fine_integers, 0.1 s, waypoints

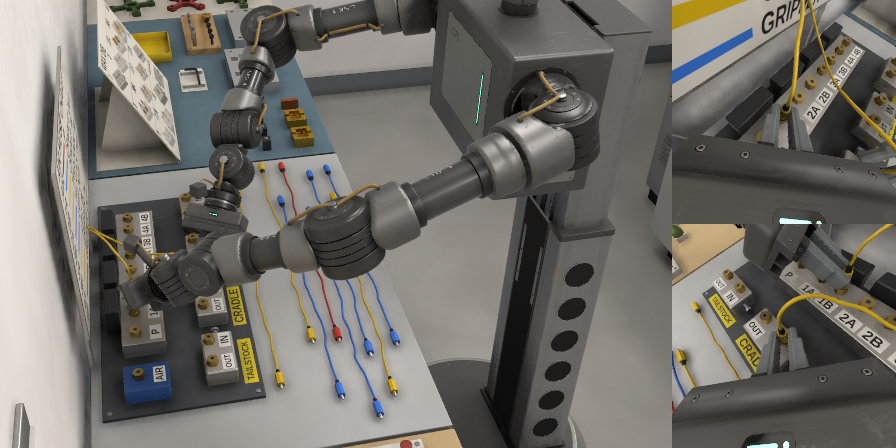R 623 27 72, 40 67 -63, 86 -51 1, 12. L 747 50 72, 39 -69 -61, -87 -49 -1, 12. Base. Camera 686 1341 1135, -19 -78 -59, -97 23 1
62284,2722,7190,-21759,-12448,-10474,1249,74736,5028,7209,21384,-12510,10613,1248,0,0,0

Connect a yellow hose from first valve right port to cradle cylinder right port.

62217,2619,5817,-21963,-12585,-10028,20,74792,5113,5914,21579,-12560,10311,30,-1,1,-1
